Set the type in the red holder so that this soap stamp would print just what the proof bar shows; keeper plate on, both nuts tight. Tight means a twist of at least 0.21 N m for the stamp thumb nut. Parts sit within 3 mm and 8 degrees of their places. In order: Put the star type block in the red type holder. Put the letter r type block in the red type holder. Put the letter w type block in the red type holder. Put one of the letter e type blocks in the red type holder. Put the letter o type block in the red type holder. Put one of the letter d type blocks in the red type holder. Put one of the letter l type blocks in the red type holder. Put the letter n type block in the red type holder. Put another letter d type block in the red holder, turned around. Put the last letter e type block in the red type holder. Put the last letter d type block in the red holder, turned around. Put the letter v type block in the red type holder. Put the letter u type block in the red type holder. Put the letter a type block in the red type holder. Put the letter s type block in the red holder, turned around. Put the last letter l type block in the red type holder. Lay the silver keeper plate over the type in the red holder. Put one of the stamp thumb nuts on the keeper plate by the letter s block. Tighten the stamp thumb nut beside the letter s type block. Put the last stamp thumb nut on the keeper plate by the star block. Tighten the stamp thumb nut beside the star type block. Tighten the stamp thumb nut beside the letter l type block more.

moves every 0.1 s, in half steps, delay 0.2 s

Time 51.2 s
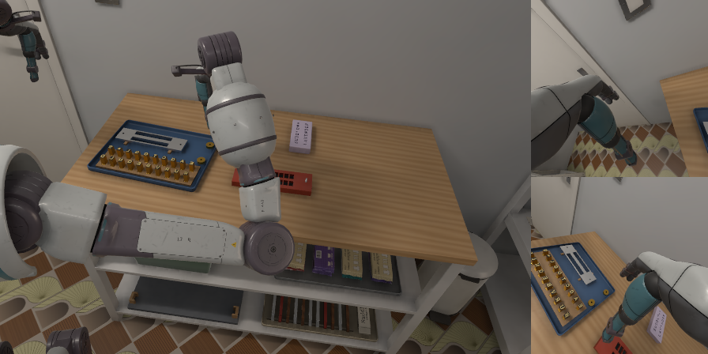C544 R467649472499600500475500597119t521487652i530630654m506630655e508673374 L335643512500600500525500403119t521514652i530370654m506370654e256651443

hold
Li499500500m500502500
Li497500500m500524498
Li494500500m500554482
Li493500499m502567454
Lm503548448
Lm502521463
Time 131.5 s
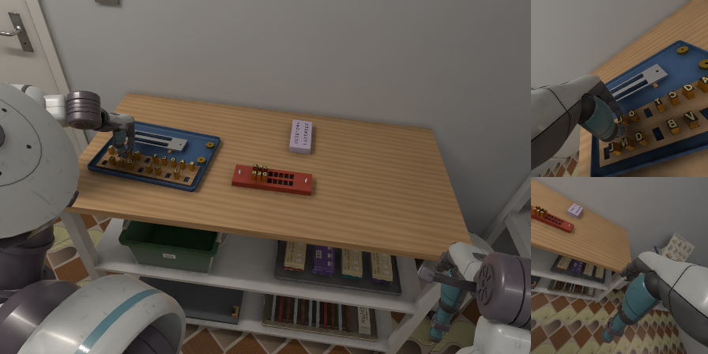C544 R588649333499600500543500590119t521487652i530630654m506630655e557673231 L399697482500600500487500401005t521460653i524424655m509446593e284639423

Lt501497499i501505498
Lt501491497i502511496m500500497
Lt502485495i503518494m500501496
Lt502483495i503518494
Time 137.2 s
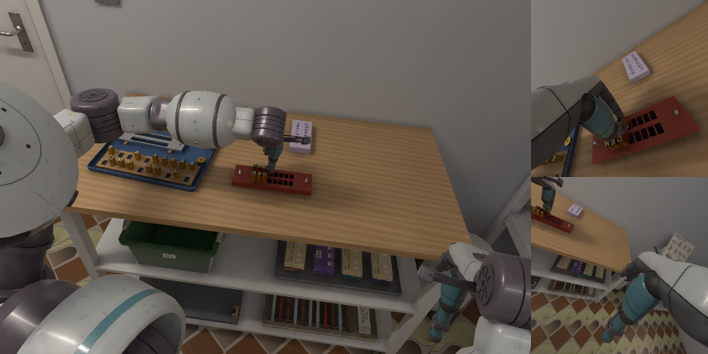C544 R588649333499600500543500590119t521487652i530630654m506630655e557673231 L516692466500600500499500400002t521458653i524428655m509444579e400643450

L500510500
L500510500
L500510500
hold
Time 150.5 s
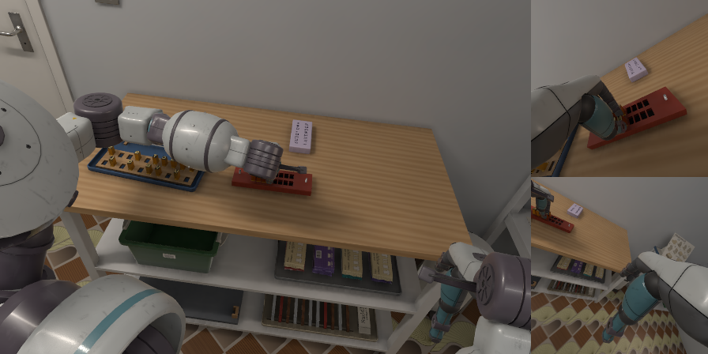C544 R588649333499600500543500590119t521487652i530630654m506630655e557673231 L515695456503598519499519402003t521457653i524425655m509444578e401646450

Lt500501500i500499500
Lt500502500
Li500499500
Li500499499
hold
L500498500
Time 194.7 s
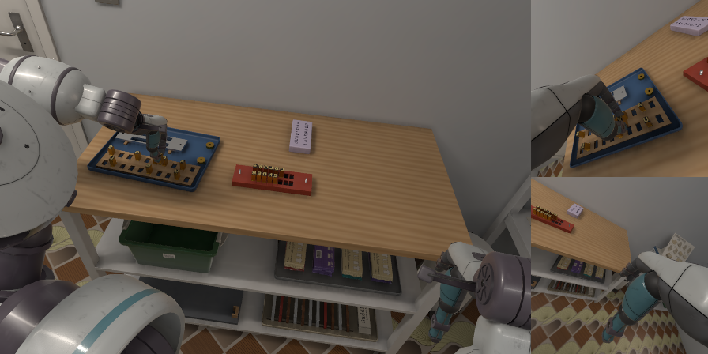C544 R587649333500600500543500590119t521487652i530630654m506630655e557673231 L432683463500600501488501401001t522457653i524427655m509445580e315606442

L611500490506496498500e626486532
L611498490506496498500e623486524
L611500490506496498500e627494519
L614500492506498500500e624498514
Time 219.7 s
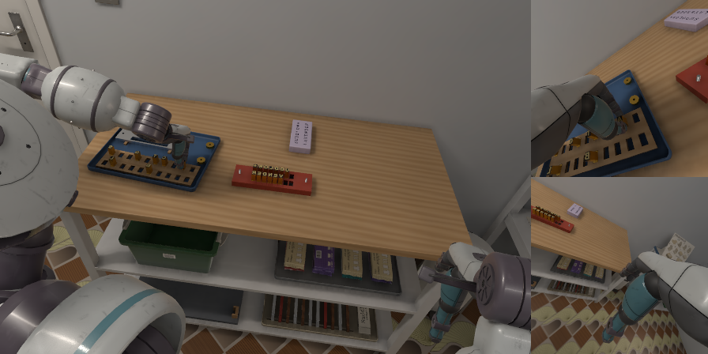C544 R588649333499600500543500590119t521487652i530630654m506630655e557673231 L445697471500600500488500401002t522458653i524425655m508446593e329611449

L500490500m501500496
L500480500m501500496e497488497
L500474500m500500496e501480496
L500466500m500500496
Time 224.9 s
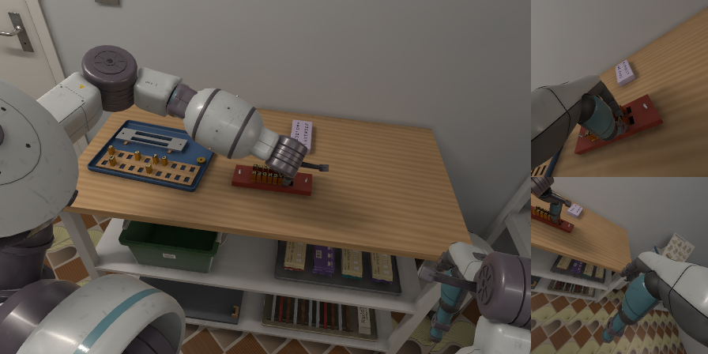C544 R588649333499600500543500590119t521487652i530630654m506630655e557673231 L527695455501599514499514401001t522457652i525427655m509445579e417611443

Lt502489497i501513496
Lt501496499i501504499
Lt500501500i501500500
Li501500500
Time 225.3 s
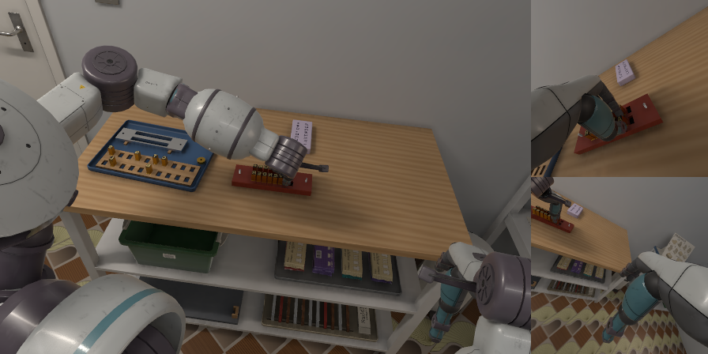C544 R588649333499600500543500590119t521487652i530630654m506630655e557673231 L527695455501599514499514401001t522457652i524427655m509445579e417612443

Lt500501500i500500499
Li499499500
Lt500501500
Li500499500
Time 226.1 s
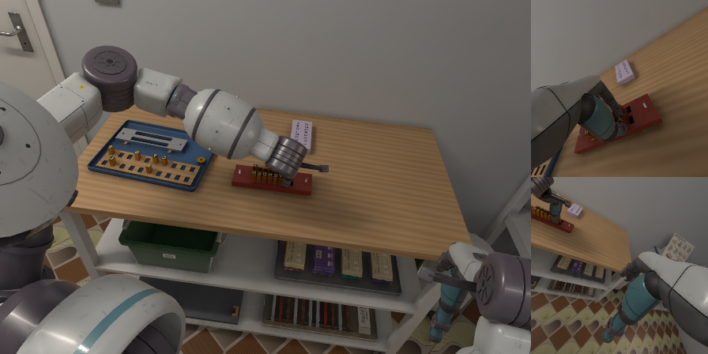C544 R588649333499600500543500590119t521487652i530630654m506630655e557673231 L527695455501599514498514401005t522460653i524424655m509445579e417612443

L498470501i500501500
L489468504500504500500e480474503
L473470507500510500500t500501500i499499500m500501506
L445476511498524501500t500502500m500500507
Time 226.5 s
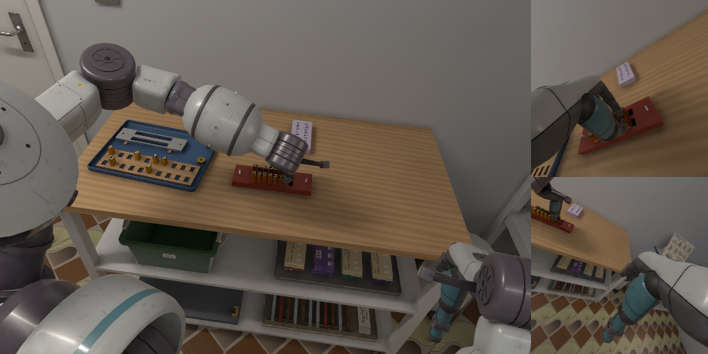C544 R588649333499600500543500590119t521487652i530630654m506630655e557673231 L527691455501599514498514401004t522459653i525424655m509445579e417610443

L419484516497536499500m500501510e380480538
L396492524497552499500e341482541
L383496524496562501500t500501500m500500506e313490536
L381500523496568501500e305500524
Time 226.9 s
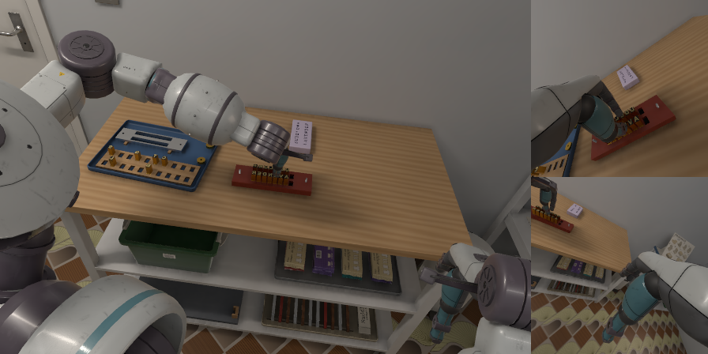C544 R588649333499600500543500590119t521487652i530630654m506630655e557673231 L518686457503599513483514402006t522461653i524423655m509446586e402604447

L387498523496572499500e306504509
L393500523494574502500m500500501e320506496
L397500521494572502500e335504484
L411500519496564501500e373492477
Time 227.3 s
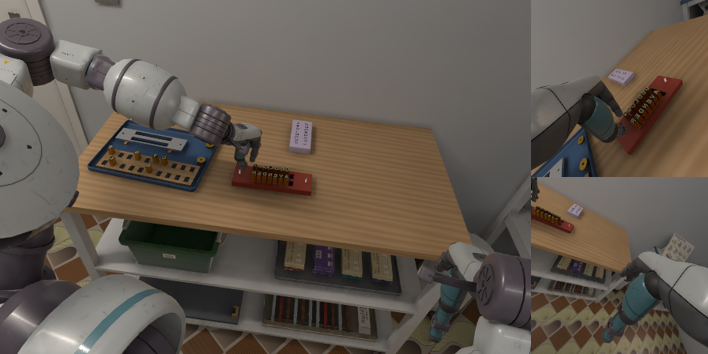C544 R588649333499600500543500590119t521487652i530630654m506630655e557673232 L495686462507599510442512420007t521461653i524423655m509446592e365603453

L428498517496556499500e408480475
L438498516496550501500e428478477
L442498516498546501500e442488480
L444500516498542501500e452502485
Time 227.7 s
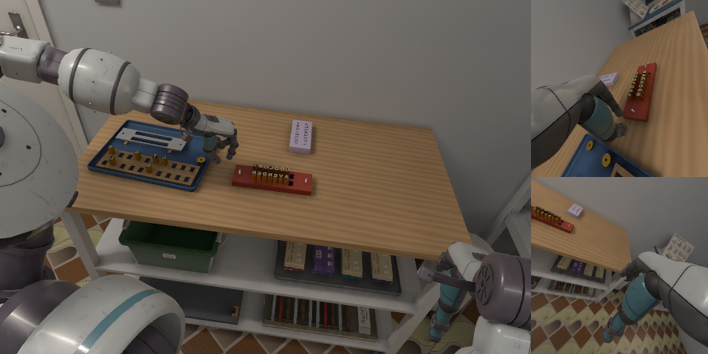C544 R588649333499600500543500590119t521487652i530630654m506630655e557673232 L477686465508600505412509454007t521461653i524423655m509446592e338602449

L446500515498542501500e452522489
L446500515498544501500
L441502514497548503500
L436502516497552503500
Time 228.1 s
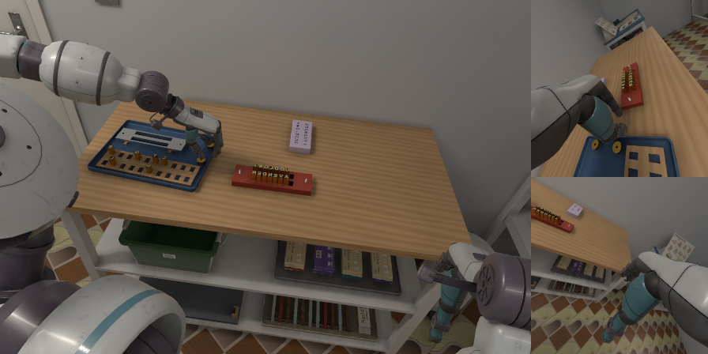C544 R588649333499600500543500590119t521487652i530630654m506630655e557673232 L465686468508600502402508483007t521461653i524423655m509446592e327601446

L427502515499558503500e469558496
L419500516499566503500e475550496
L413500518499572504500e489538500
L408500522499572504500e499528503
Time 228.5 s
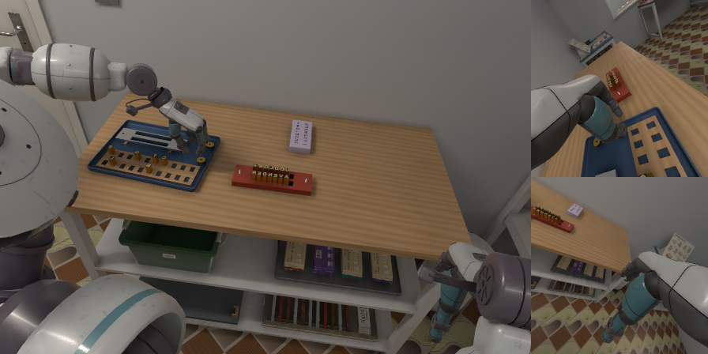C544 R588649333499600500543500590119t521487652i530630654m506630655e557673232 L452686471506600499402506519007t521461653i524423655m509446592e318614445

L408500522501572504500e506516504
L405504519501574504500e511514507
L403502519502574506500e510506505
L399500521502574506500e510502505
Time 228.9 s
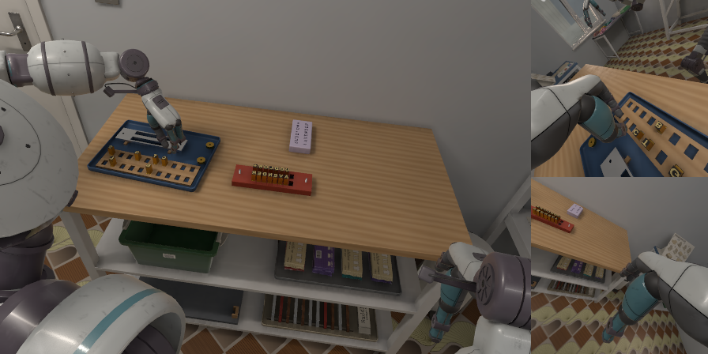C544 R588649333499600500543500590119t521487652i530630654m506630655e557673231 L433686475505600498423505563007t521461653i524423655m509446592e315621444

L392500523502572506500e505498502
L385502523502572506500e497498499
L385504523502568506500e492498496
L389510522502562506500e485500493
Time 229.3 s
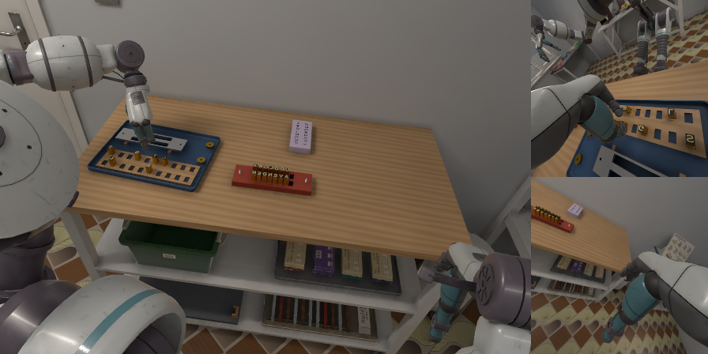C544 R588649333499600500543500590119t521487652i530630654m506630655e557673232 L413686479503600499464502593007t521461653i524423655m509446592e315622444

L407518518502546506500e482502491
L427526515501532504500e482506491
L455528510501518504500
L478528504
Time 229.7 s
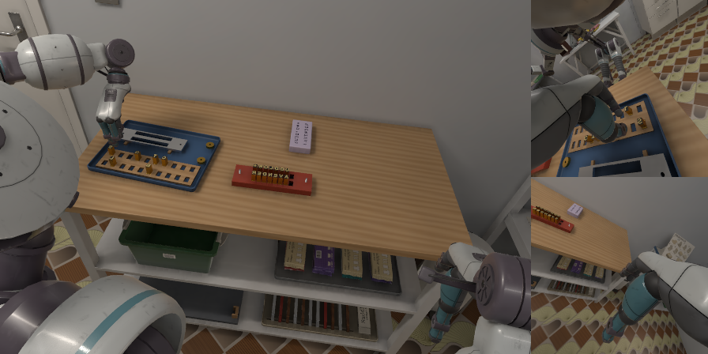C544 R588649333499600500543500590119t521487652i530630654m506630655e557673232 L391688484502600499505500600007t521461653i524423655m509446592e311622442

L494518502
L500508500
hold
hold
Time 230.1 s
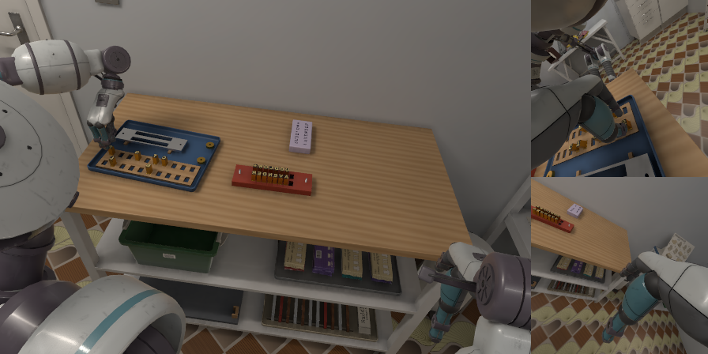C544 R588649333499600500543500590119t521487652i530630654m506630655e557673232 L385693485501600500512500599007t521461653i524423655m509446592e309624442

L499508503t500502500i500498500
L497518503t500504501i499496500
L497524503
L497522503
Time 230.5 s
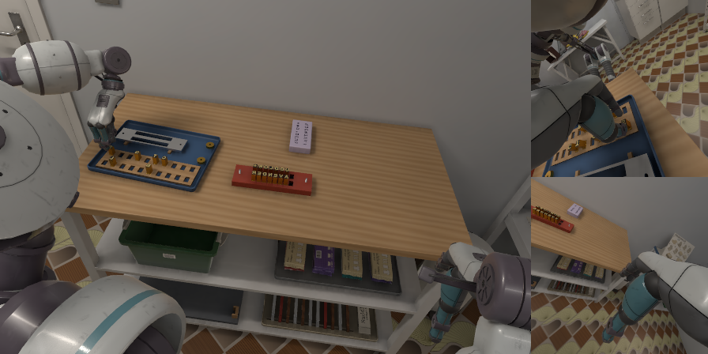C544 R588649333499600500543500590119t521487652i530630654m506630655e557673232 L385693485500600500512500599007t521462653i524422655m509446592e309624442

L498514501t500501500i500499500
L500506500
hold
hold
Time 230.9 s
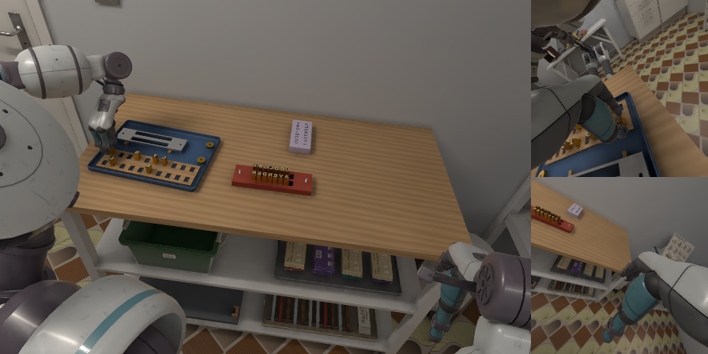C544 R588649333499600500543500590119t521487652i530630654m506630655e557673232 L384698485500600500512500599012t521465654i523419655m509446593e309626442

Lt500497500i500502500
Lt500494500i500505500
hold
Lt500495500i501505500
Lt500495500i501505500
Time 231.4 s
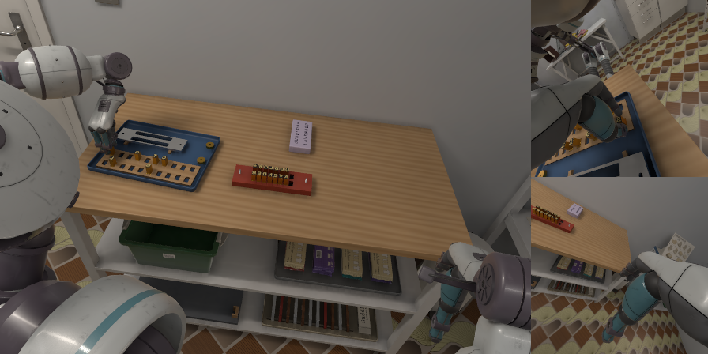C544 R588649333499600500543500590119t521487652i530630654m506630655e557673232 L384698485500600500512500599007t521462653i523422655m509446593e309626442

Lt500495500i501505500
Lt500497499i500503499
Lt501491497i501509497m500500498
L500500500t501485494i502515494m500501496
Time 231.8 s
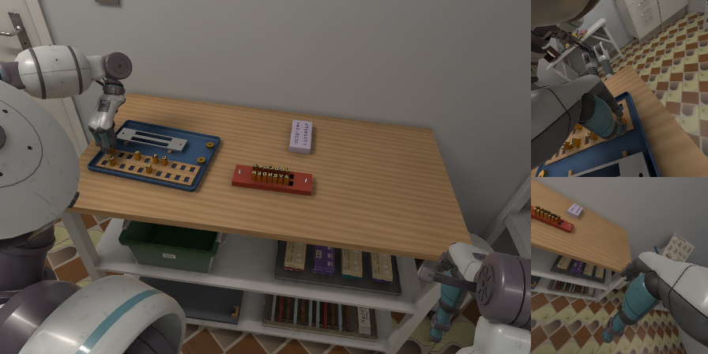C544 R588649333499600500543500590119t521487652i530630654m506630655e557673232 L384697485500600500512500599002t521458654i524425656m509446593e309626442

L500494500t502483494i503517494
L500488500t502483494i503517494m500500496
L500482500m500500496
L500476500m500500496
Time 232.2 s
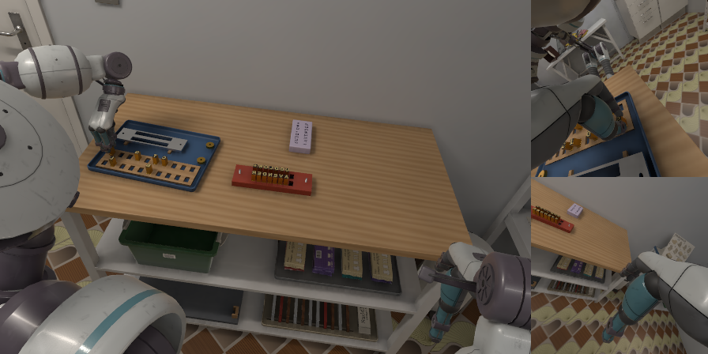C544 R588649333499600500543500590119t521487652i530630654m506630655e557673232 L384697485500600500512500599000t521457653i524426654m509447589e309626442

L500468500m500500496e499482498
L500462500
L506456498500494500500m500500496
L514454497500486500500
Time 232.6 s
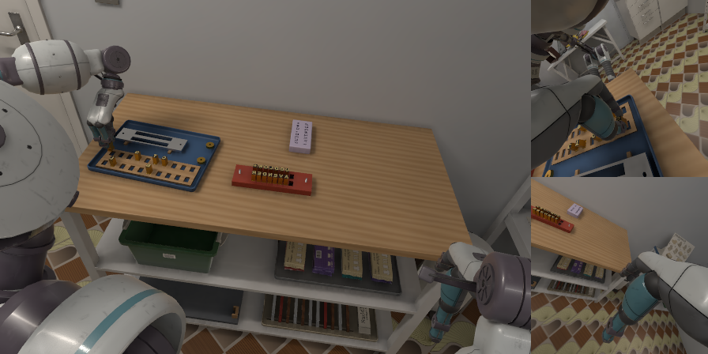C544 R588649333499600500543500590119t521487652i530630654m506630655e557673232 L384691485500600500512500599000t521457653i524426655m509446584e309624442

L540458494500474500500
L571468490498464501500m500499498e523486511
L601482486498450501500e531486515
L617492484500438500500e528492513
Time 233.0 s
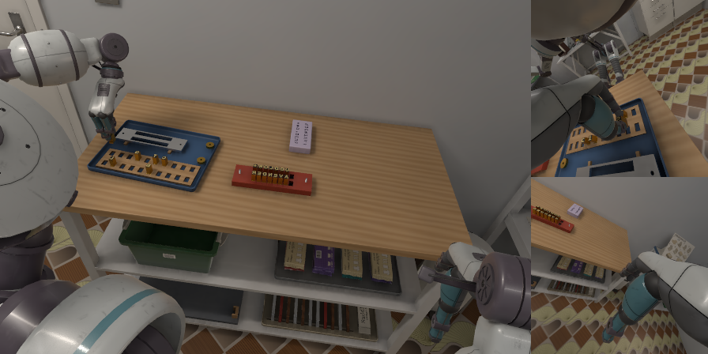C544 R588649333499600500543500590119t521487652i530630654m506630655e557673232 L389683485500600500499500600000t521457653i524426655m509446581e309621441

L622496485499430498500m500499499e518500509
L617498484499428496500e513500506
L613498483499426496500e508498504
L611498484501426496500e499492498
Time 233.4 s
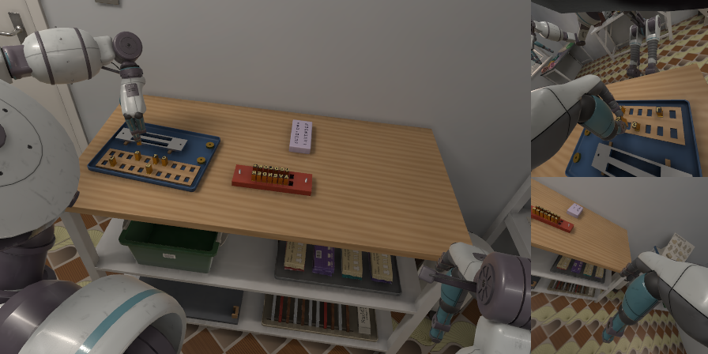C544 R588649333499600500543500590119t521487652i530630654m506630655e557673232 L413681481498600500457499590001t521457653i524426655m509445579e316619444

L607500485501426496500e500490500
L604500487501426496500e502482499
L601502486501426497500
L601494486502426495500
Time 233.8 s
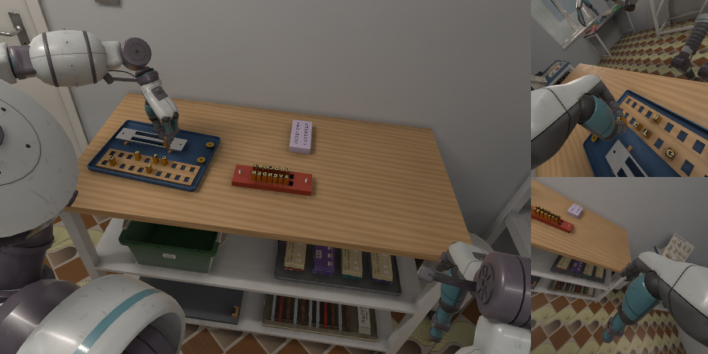C544 R588649333499600500543500590119t521487652i530630654m506630655e557673231 L435681478498600499418499558001t521457653i524426655m509444579e318617445

L594500484502430495500e524456502
L588500486502434495500e535444503
L583498488501440497500e547430502
L576500488501444497500
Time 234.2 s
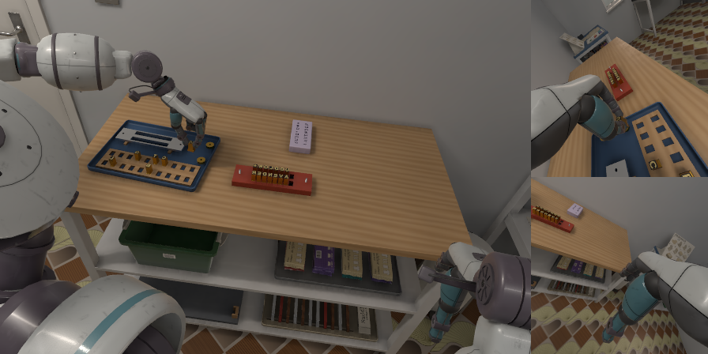C544 R588649333499600500543500590119t521487652i530630654m506630655e557673232 L455681475499600499401499511001t521457653i524426655m509444579e323611446

L573500489503446497500
L571502490504448499500e569448503
L571500490502448499500e567480510
L573500491502448499500e570510518
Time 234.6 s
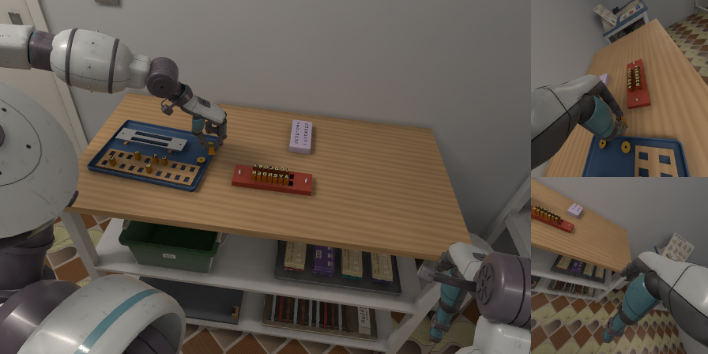C544 R588649333499600500543500590119t521487652i530630654m506630655e557673232 L470681473500600499404500472001t521457653i524426655m509444579e335596447

L585500489502440499500e589530524
L600500488502432499500e619518519
L612502486503426501500e649498509
L619500483503426501500e672486494
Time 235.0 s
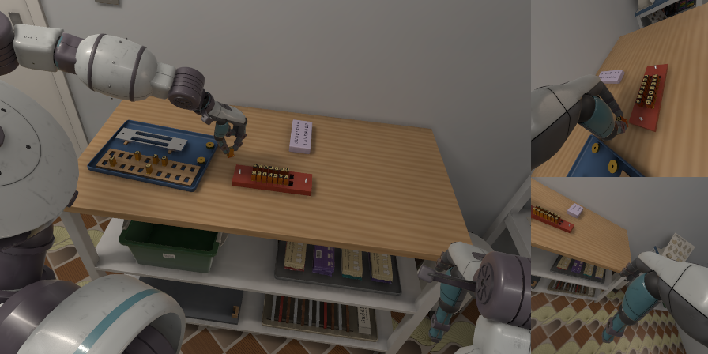C544 R588649333500600500543500590119t521487652i530630654m506630655e557673232 L486681470500600498423499437001t521457653i524426655m509444579e350596450

L625500481504428501500e684484480
L624500484504432501500e688494468
L615502485503440503500e673506460
L601508486503450501500e649516458
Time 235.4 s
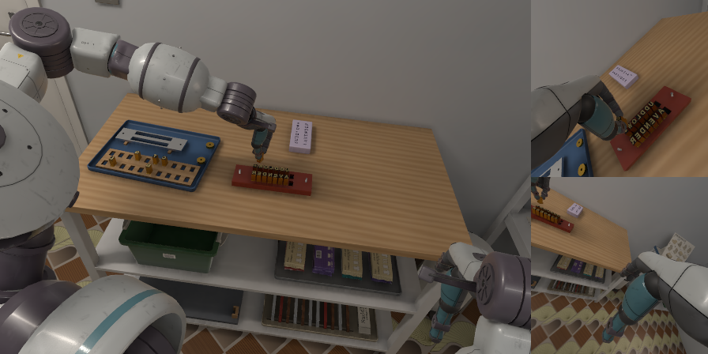C544 R588649333499600500543500590119t521487652i530630654m506630655e557673232 L510681467501600499463499407001t521457653i524426655m509444579e383595449

L581512488503464501500e616518461
L562514491503476501500
L538516495
L518518498
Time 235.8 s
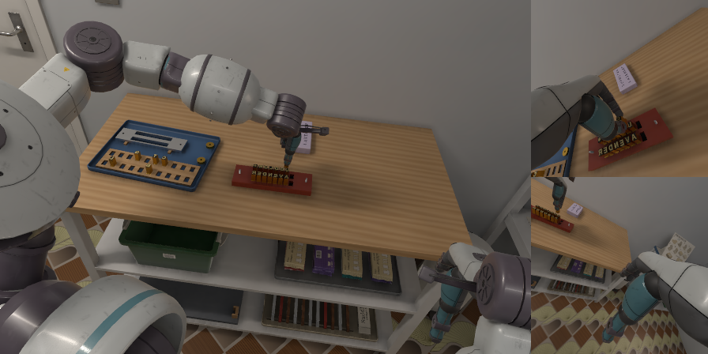C544 R588649333499600500543500590119t521487652i530630654m506630655e557673232 L529683464500600499494499400001t521457653i524426655m509444579e412598442

Lt503484495
L500504500502500499500
L500500500
hold
